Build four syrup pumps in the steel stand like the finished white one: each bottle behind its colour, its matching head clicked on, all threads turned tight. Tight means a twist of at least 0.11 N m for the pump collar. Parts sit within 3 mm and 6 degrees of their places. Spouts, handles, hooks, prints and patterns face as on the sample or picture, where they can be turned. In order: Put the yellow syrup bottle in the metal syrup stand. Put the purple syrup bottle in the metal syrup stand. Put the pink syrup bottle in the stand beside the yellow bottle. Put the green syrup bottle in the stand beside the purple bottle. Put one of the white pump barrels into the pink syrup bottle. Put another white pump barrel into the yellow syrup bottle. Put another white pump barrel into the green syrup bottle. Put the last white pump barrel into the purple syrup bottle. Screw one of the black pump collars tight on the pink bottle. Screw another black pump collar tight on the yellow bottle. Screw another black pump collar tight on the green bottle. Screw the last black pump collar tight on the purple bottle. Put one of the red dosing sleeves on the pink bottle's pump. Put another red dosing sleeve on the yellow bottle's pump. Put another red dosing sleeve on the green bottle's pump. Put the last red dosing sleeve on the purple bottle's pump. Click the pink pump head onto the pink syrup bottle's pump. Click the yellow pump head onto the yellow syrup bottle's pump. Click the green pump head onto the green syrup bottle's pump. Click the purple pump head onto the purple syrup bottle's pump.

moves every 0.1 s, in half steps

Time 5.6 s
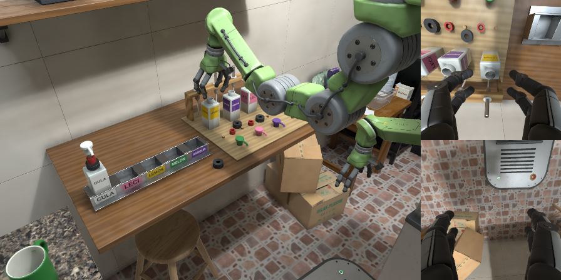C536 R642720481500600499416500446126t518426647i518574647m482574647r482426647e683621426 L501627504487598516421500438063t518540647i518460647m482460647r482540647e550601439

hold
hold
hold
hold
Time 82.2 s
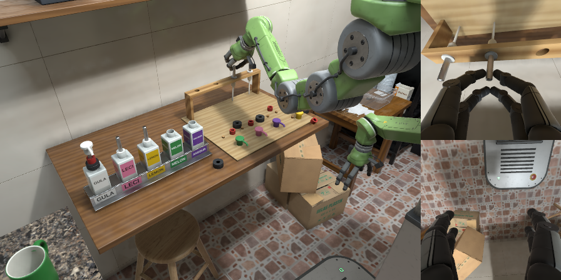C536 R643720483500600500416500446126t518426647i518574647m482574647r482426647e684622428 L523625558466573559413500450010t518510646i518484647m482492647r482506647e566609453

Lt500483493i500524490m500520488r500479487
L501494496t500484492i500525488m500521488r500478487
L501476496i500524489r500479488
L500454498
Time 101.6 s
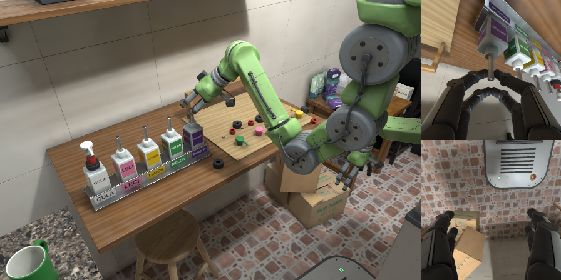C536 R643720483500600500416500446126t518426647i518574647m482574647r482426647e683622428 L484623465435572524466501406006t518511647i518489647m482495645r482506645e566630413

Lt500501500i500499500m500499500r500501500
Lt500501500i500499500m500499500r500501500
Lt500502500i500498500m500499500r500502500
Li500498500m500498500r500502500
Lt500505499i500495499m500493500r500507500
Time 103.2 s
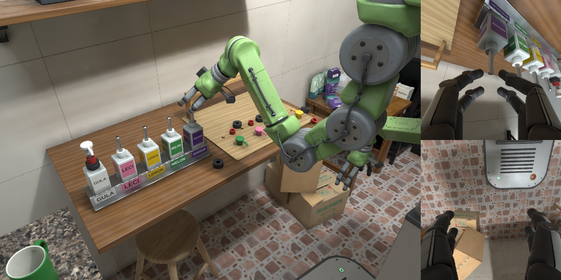C536 R643720483500600500416500446126t518426647i518574647m482574647r482426647e683622428 L484619465435572524466501406026t518521647i518479647m482480647r482521646e564629414

L497454482497496492500
L495472462496494488500
L492494443494492485500
L491518426493490479500
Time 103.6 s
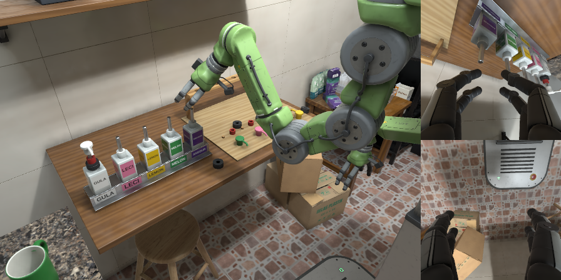C536 R643720483500600500416500446126t518426647i518574647m482574647r482426647e683622428 L482613458440578519470500405034t518525647i518475647m482475647r482525647e558624416

L493534422492488473500
L498544432492486473500e498484474
Re500500500 L508548446494486473500
L521554465494488473500
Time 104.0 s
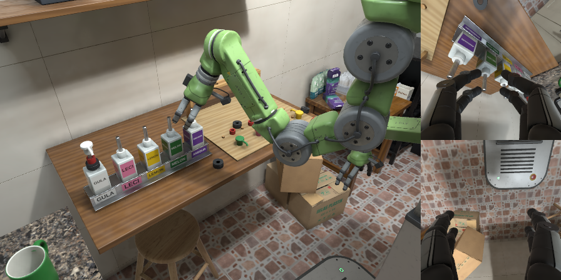C536 R643719483500600500416500446126t518426647i518574647m482574647r482426647e683621428 L482621445453588511478501403034t518525647i518475647m482475647r482525647e558621410

L534560481494488473500
L544562498494486471500
L554566510495484468500
L561570517495484466500
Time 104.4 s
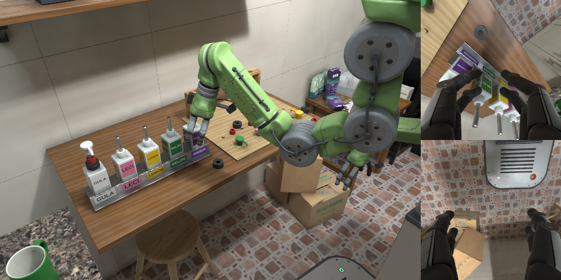C536 R643720483500600500416500446126t518426647i518574647m482574647r482426647e683622428 L490634441472596504488501401034t518525647i518475647m482475647r482525647e562619408

L564574523497486466500
L560578524498486470500
L549578519499488476500
L532564512500494484500
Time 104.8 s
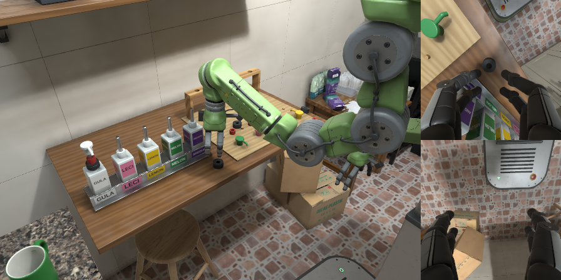C536 R643720483500600500416500446126t518426647i518574647m482574647r482426647e683622428 L504653446497600499499499400034t518525647i518475647m482475647r482525647e566620408

L515544506
L506522501
L504506499502500500500
hold
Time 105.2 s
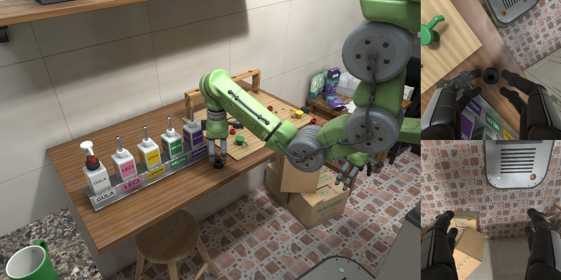C536 R643720483500600500416500446126t518426647i518574647m482574647r482426647e683622428 L506659447500600500500500400034t518525647i518475647m482475647r482525647e566623408

hold
hold
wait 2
L500498498
hold
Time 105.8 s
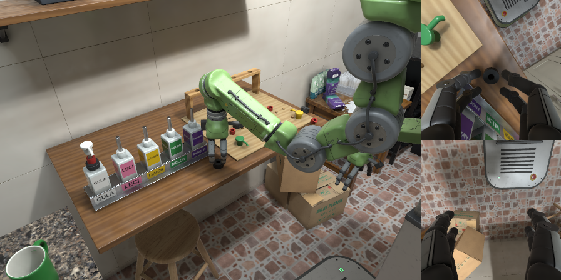C536 R643720483500600500416500446126t518426647i518574647m482574647r482426647e683622428 L506659447500600500500500400034t518525647i518475647m482475647r482525647e566623408

hold
L500500500
hold
L502508500
L504524499500498500500
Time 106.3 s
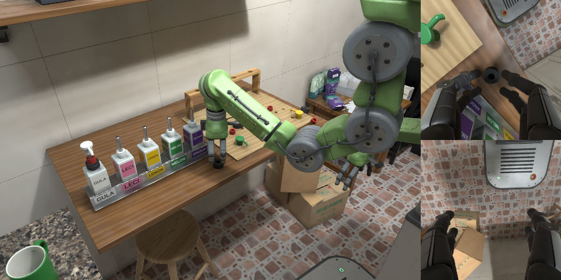C536 R643720483500600500416500446126t518426647i518574647m482574647r482426647e683622428 L506659447500600500500500400034t518525647i518475647m482475647r482525647e566624408

L502534500e508514497
L500532500
L502522500t500495500i500506500m500506500r500495500
L502510500t500489500i500510500m500510500r500489500
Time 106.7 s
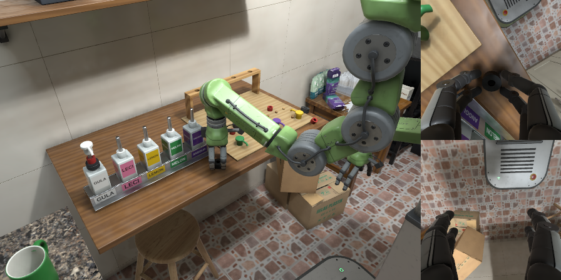C536 R643720483500600500416500446126t518426647i518574647m482574647r482426647e683622428 L506666448500600500501500400034t518525647i518475647m482475647r482525647e567627407

Lt500495499i500508498m500508498r500492498
Lt500499500i500501500m500501500r500499500
Lt500497500i500503500m500503500r500497500
Lt500493498i500509497m500509497r500491497
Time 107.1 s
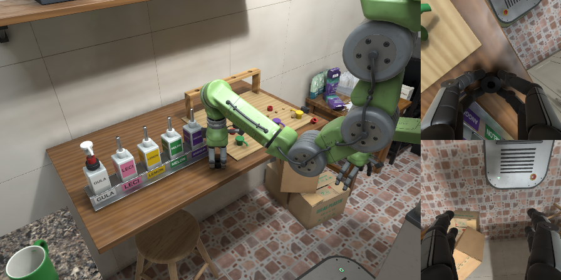C536 R643720483500600500416500446126t518426647i518574647m482574647r482426647e683622428 L506666448500600500501500400021t518519646i518482646m482482646r482518646e567627407

Lt500484494i500522491m500522491r500478491
Lt500479490i500530484m500530484r500470485
L502488498t500480490
L502468498500498500500r500473486
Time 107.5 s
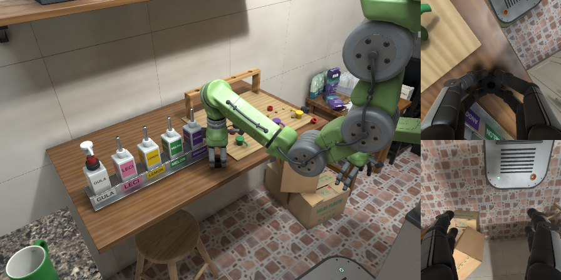C536 R643720483500600500416500446126t518426647i518574647m482574647r482426647e683622428 L506666448500600500501500400009t519513645i518488645m482487645r482513645e567626407

L493450495500490500500
L480440489500478500500
L461434479500462500500t499484492
L443428468500446500500
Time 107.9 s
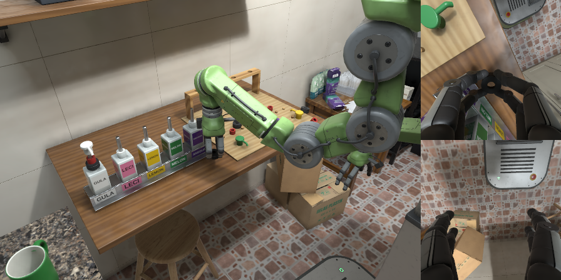C536 R643720483500600500416500446126t518426647i518574647m482574647r482426647e683622428 L501654445500600500517500401008t520512644i518488645m482487645r482513645e563619408

L430428462498434500500
L423432459500428500500
L419434457500422500500
L417438458500418502500
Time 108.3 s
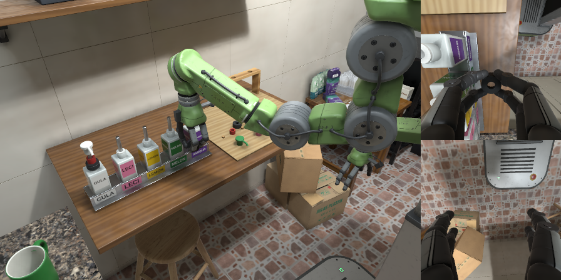C536 R643720483500600500416500446126t518426647i518574647m482574647r482426647e683622428 L485639437501600500564500423008t520512644i518488645m482488645r482513645e551604409

L417438458498416502500
L417440460498414502500
L416442462500416502500
L412446464500420502500
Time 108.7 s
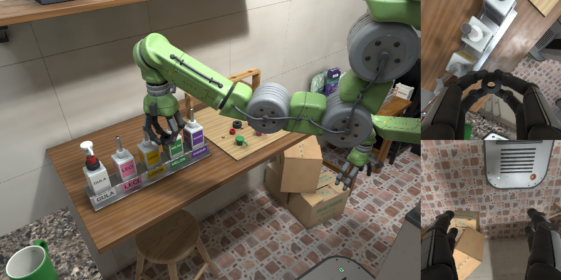C536 R643720483500600500416500446126t518426647i518574647m482574647r482426647e683622428 L467627428500600500597500475008t520512644i518488645m482488645r482513645e536592409

L411450471500426502500
L412456480500434502500
L414466494500446502500
L416476506500454502500
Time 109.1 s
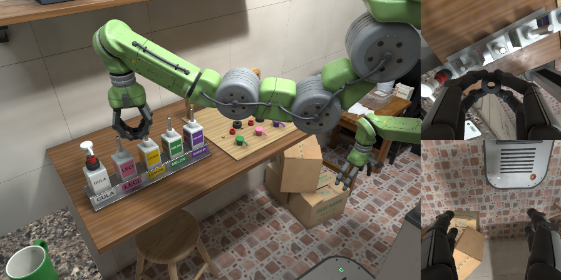C536 R643720483500600500416500446126t518426647i518574647m482574647r482426647e683622428 L448618424501600500597499523008t520512644i518488645m482488645r482513645e518582409

L431488512499468504500
L451500511499484504500
L473506510501494504500
L493502505
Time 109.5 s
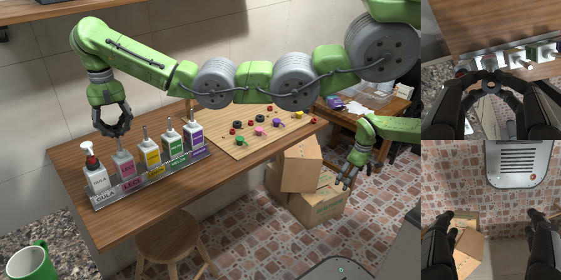C536 R643720483500600500416500446126t518426647i518574647m482574647r482426647e683621428 L436617426501600499592499539008t520512644i518488645m482488645r482513645e508577411

hold
hold
hold
hold
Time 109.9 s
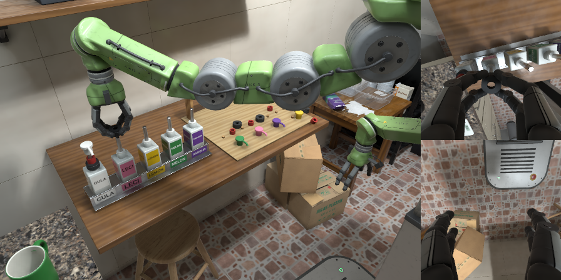C536 R643720483500600500416500446126t518426647i518574647m482574647r482426647e683621428 L436617426500600500592500539008t520512644i518488645m482488645r482513645e508578411

hold
hold
L506498499
hold
hold
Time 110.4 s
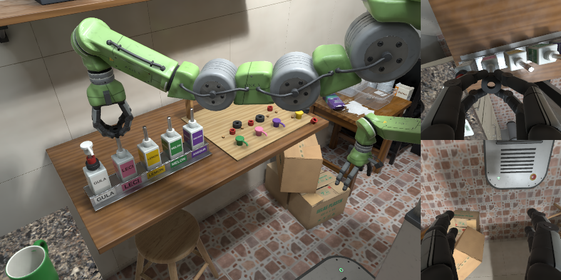C536 R643720483500600500416500446126t518426647i518574647m482574647r482426647e683621428 L436618426500600500592500539008t520512644i518488645m482488645r482513645e508578411

hold
L502504500
L502510498
L502516498
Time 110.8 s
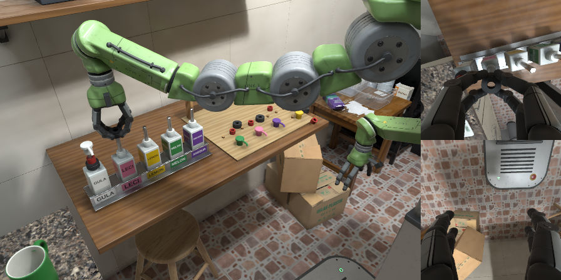C536 R643720483500600500416500446126t518426647i518574647m482574647r482426647e683621428 L435620426500600500592500539008t520512644i518488645m482488645r482513645e508579411

L504518499
L504524499
L504530499
L504534497
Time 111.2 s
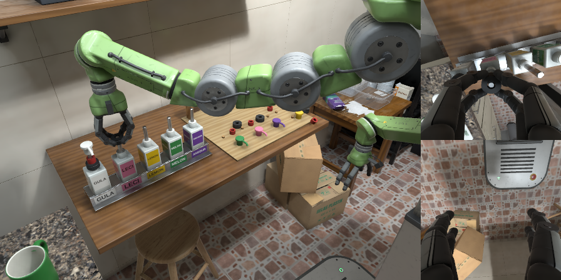C536 R643720483500600500416500446126t518426647i518574647m482574647r482426647e683621428 L435626426500600500592500539008t520512644i518488645m482488645r482513645e509582411

L504534497
L504532497
L504532499
L504526499
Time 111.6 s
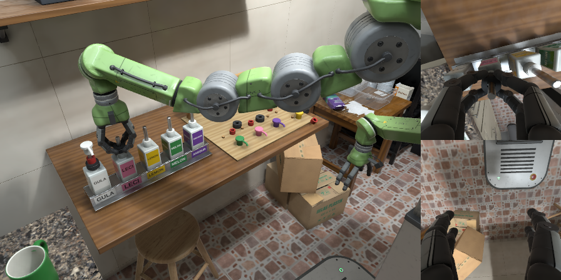C536 R643720483500600500416500446126t518426647i518574647m482574647r482426647e683621428 L435633426500600500592500539008t520512644i518488645m482488645r482513645e510585411

L504518499
hold
L504500499
hold
hold
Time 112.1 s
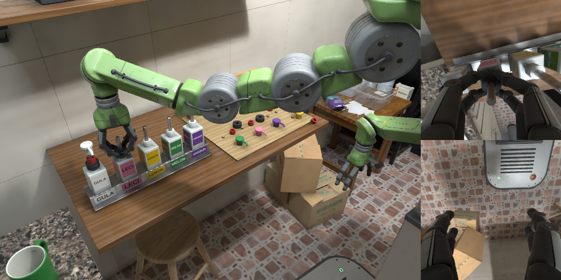C536 R643720483500600500416500446126t518426647i518574647m482574647r482426647e683621428 L435635426500600500592500539008t520512644i518488645m482488645r482513645e510587411

L504500499500522500500
L504500499500546500500
L504500499500576500500
L504500499500600500500
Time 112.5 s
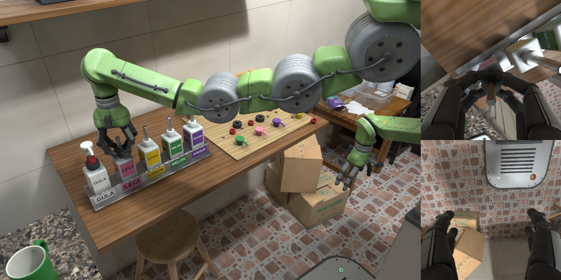C536 R643720483500600500416500446126t518426647i518574647m482574647r482426647e683621428 L435635426499600500600501499008t520512644i518488645m482488645r482513645e510586411

L504500497500610500500
L504500497500612498500
L504500497500614498500
L504500499500614500500
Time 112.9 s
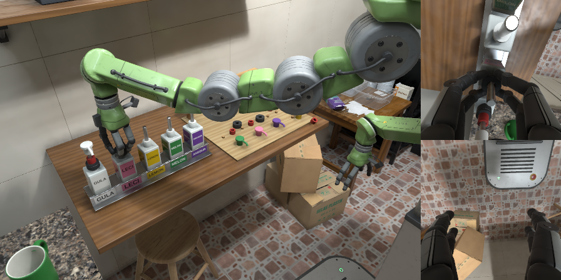C536 R643720483500600500416500446126t518426647i518574647m482574647r482426647e683621428 L435635426500600500567500425008t520512644i518488645m482488645r482513645e510585410

L504500499500612500500
L504500499500612500500
L502500500500614500500
L502500500500614500500
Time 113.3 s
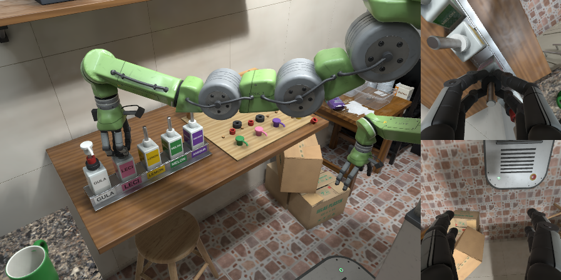C536 R643720483500600500416500446126t518426647i518574647m482574647r482426647e683621428 L435635426500600500490500400008t520512644i518488644m482488645r482513645e511584410

L504500499500612500500
L504500499500612500500
L502500498498612500500
L502500498498612500500
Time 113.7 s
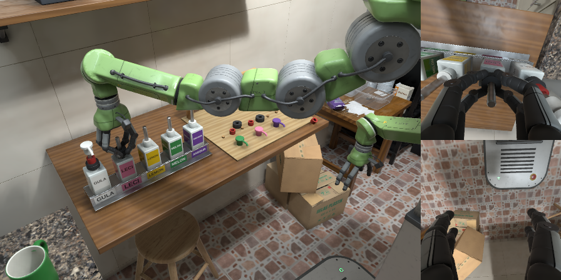C536 R643720483500600500416500446126t518426647i518574647m482574647r482426647e683621428 L436635426500600500421500439008t520512644i518488645m482488645r482513645e511582410

L502500500500614500500
L502500500500614500500
L502500500500612500500
L502500500500612502500
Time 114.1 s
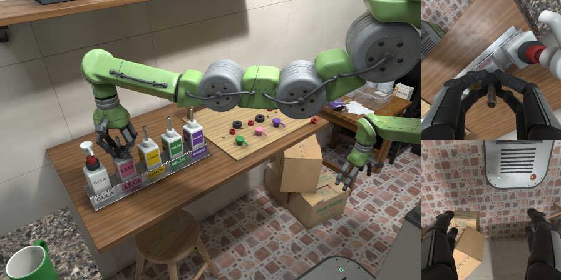C536 R643720483500600500416500446126t518426647i518574647m482574647r482426647e683621428 L436635426500600500401500517008t520512644i518488645m482488645r482513645e511578410

L502500500500612502500
L502500500500612500500
L502500500500614500500
L502500500500614502500e502496500
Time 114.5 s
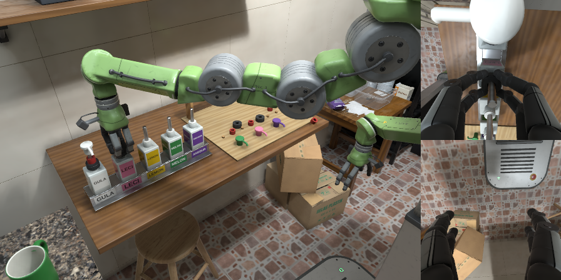C536 R643720483500600500416500446126t518426647i518574647m482574647r482426647e683622428 L436635426500600500446500584008t520512644i518488645m482488645r482513645e511575410

L502500500500614502500e504504499
L502500500500612500500e502502500
L502500502500612500500e500502500
L502500502502608500500
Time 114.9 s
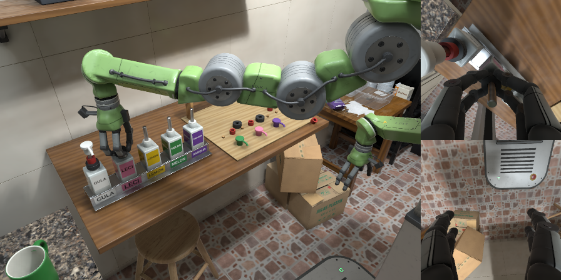C536 R643720483500600500416500446126t518426647i518574647m482574647r482426647e683622428 L435635426500600499515501599008t520512644i518488645m482488645r482513645e511575410

L504500501502586500500
L504500499500560500500
L502500500500532500500
hold
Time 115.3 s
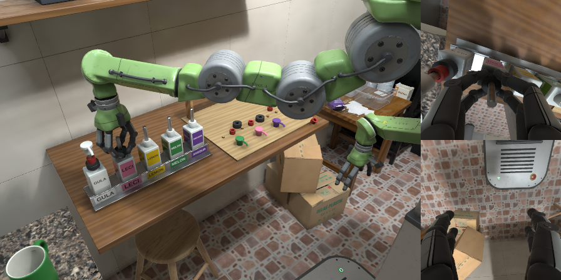C536 R643720483500600500416500446126t518426647i518574647m482574647r482426647e683622428 L435635426500600500559500581008t520512644i518488645m482488645r482513645e511573410

hold
Lt499488495i500520491m500520491r500479490
Lt500496498i500507497m500507497r500492497
Lt500501500i500499500m500499500r500501500
Lt500501500m500499500r500501500
L504500499t500501500i500498500m500499500r500501500
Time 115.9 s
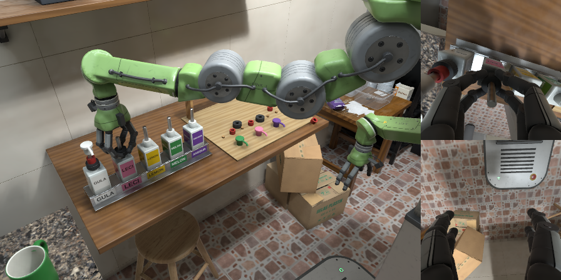C536 R643720483500600500416500446126t518426647i518574647m482574647r482426647e683622428 L435635426500600500559500581012t520514645i518486645m482485645r482515645e511573410

Lt500502500i500498500m500499500r500502500
Li500498500m500499500
Lt499502500i500498500r500502500
L504498499500496500500t499503500i500498500m500498500r500502500
L504498499500478500500t499507501i500493501m500494500r500506501
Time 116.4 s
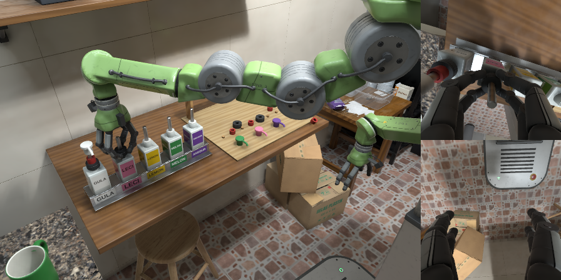C536 R643720483500600500416500446126t518426647i518574647m482574647r482426647e683622428 L435636426500600500558500581016t520516645i518484645m482484645r482517645e511573410

L502498500500454502500t499509501i500493501m500492500r500507501
L502498500500426502500t499507501i500494501m500494501
L504496499500406500500t499502501i500497501m500497501r500502501
L504496497500396500500
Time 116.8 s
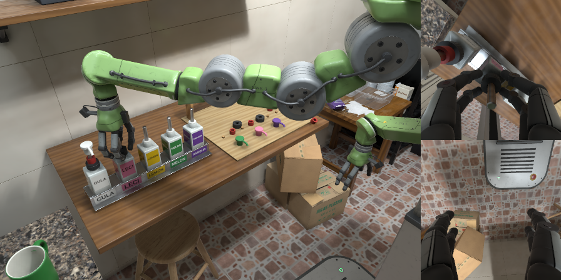C536 R643720483500600500416500446126t518426647i518574647m482574647r482426647e683622428 L435636426500600500522500598031t519524646i518477646m482477646r482523646e511576410

L502496498500394500500
L504498499500394500500
L502496500498392500500
L504498499500392500500
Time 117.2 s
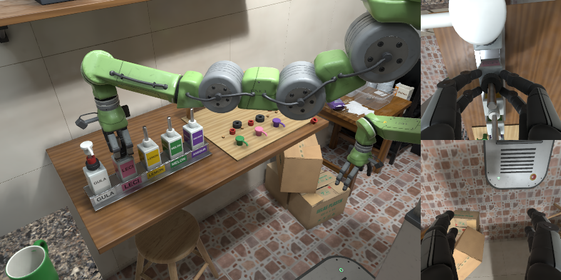C536 R643720483500600500416500446126t518426647i518574647m482574647r482426647e683622428 L435636426500600500439500579031t518523646i518476646m482476646r482523647e511579410

L504496499500394500500
L504498499500394500500
L502498500500394500500
L504498499498394500500
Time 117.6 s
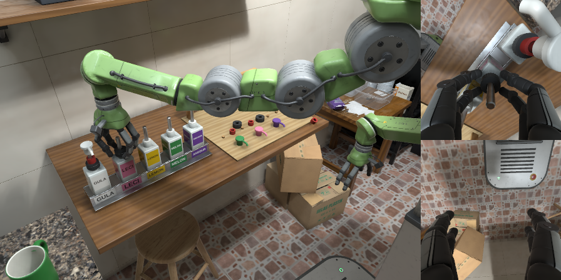C536 R643720483500600500416500446126t518426647i518574647m482574647r482426647e683622428 L435636426500600500401500514031t518523646i518476646m482476646r482523647e511582410

L504498499498392500500
L504498499500394500500
L504498499500394500500
L504496499500392500500
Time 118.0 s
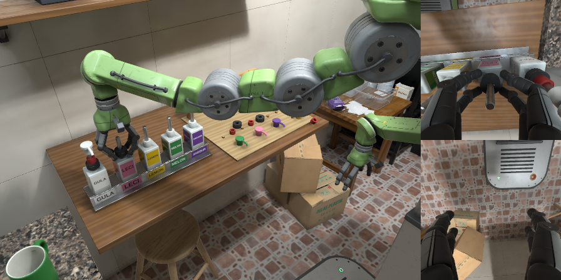C536 R643720483500600500416500446126t518426647i518574647m482574647r482426647e683622428 L436636426500600500420500440031t518523646i518476646m482476646r482523647e510584410

L502496500500392502500
L502496500500394502500
L504498499500398500500t500498500i500502500m500502500r500498500
L504498499500416500500t500497499i500505499m500504499r500495499
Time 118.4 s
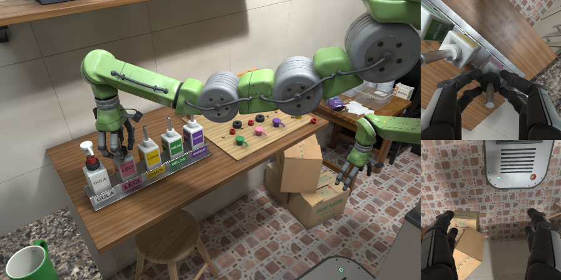C536 R643720483500600500416500446126t518426647i518574647m482574647r482426647e683622428 L435636426500600500485500401030t518523646i518477646m482477646r482523647e510586411

L504498499500442500500t500490497i500515495m500515495r500485495
L504498499500470500500t500498499i500503499m500503499r500497499
Lt500491498i500512496m500512496r500487496
Lt500504502i500494502m500493503r500506502
